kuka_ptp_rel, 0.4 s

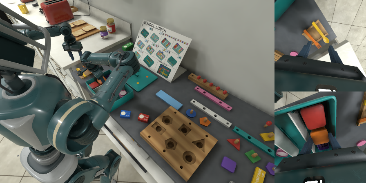R joints 101 1 -107 94 -95 74 -66, 428 74 58, 25 0 -97, 33 94 8, 52. L joints 105 59 -101 101 98 -91 65, 459 299 127, 0 0 -100, -39 92 0, 58. Torso joints 374. Base. Camera -56 -522 730, 56 37 -74, 52 -85 -3

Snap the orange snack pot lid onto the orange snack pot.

R: PTP_REL {A1 -1.51, A2 -1.56, A3 0.60, A4 -5.23, A5 4.79, A6 2.78, A7 -5.21}
R: GRIP(42.7)
